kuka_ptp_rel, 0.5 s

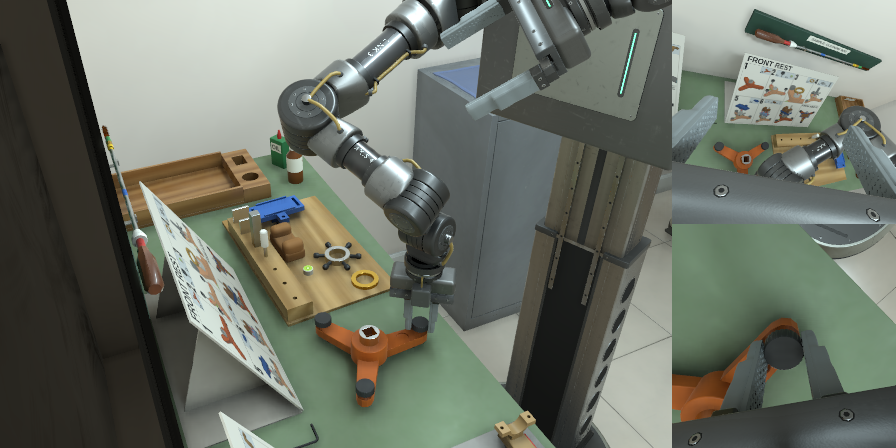R joints 69 12 -111 106 -71 -27 150, 365 -94 49, 0 0 -100, -54 84 0, 31. L joints 113 32 -70 129 -67 -8 -12, 483 26 590, 51 -65 -56, -57 -75 34, 110. Torso joints 919. Base. Camera 1062 406 843, -58 -59 -56, -71 71 -2

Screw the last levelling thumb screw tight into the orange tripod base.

R: PTP_REL {A1 3.95, A2 -1.74, A3 -6.19, A4 0.65, A5 5.66, A6 2.29, A7 -45.42}
R: GRIP(45.8)
L: PTP_REL {A1 0.03, A2 -0.06, A3 0.00, A4 -0.29, A5 0.01, A6 0.13, A7 -0.18}
SET_torso({t1 -1.0})
